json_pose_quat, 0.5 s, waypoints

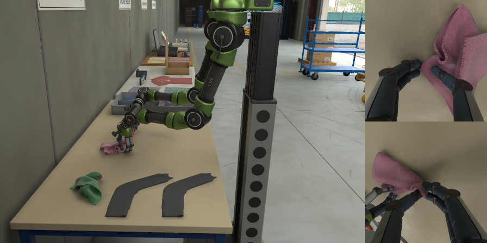R 554 -232 881, 16 39 -91, -35 -84 -42, 0, tips 0 -9 144, 12 1 146, -12 1 145. L 567 -32 838, 7 -7 -99, 74 -67 10, 21, tips 0 19 146, 12 -19 146, -12 -19 147. Base. Camera 254 1590 1556, 0 -95 -32, -100 -1 2
{"right": {"position": [0.554, -0.232, 0.881], "rotation": [0.211, -0.958, 0.190, -0.041], "gripper": 0.000, "thumb": [0.000, -0.009, 0.144], "index": [0.012, 0.001, 0.146], "middle": [-0.012, 0.001, 0.145]}, "left": {"position": [0.567, -0.032, 0.838], "rotation": [0.048, 0.913, 0.405, 0.020], "gripper": 0.021, "thumb": [0.000, 0.019, 0.146], "index": [0.012, -0.019, 0.146], "middle": [-0.012, -0.019, 0.147]}, "base": [0.000, 0.000, 0.000]}

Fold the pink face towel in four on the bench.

{"right": {"position": [0.555, -0.232, 0.880], "thumb": [0.000, 0.016, 0.129], "index": [0.012, -0.019, 0.134], "middle": [-0.012, -0.017, 0.135]}, "left": {"position": [0.572, -0.037, 0.836], "rotation": [0.082, 0.910, 0.405, 0.034], "gripper": 0.004, "thumb": [0.000, 0.009, 0.146], "index": [0.012, -0.012, 0.146], "middle": [-0.012, -0.011, 0.146]}}
